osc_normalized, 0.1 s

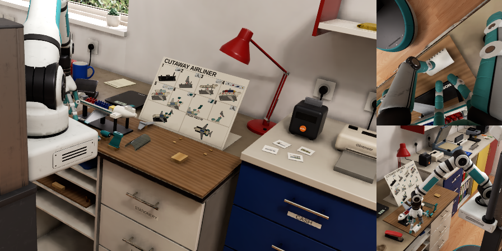R 421 395 69, 0 0 -100, 100 9 0, 39, tips 0 -27 146, 113 -37 129, 16 22 146, -17 22 147, -113 -36 129. Base. Camera -449 -786 661, 77 51 -39, 60 -79 13

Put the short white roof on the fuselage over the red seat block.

[0.000, 0.000, -0.007, 0.000, 0.000, 0.000, 0.49, 0.000, -0.012, 0.000, 0.000, 0.000, 0.000, 0.009, 0.014, 0.000, -0.005, 0.012, 0.000, 0.000, 0.000, 0.000, 0.000, 0.000, 0.000]
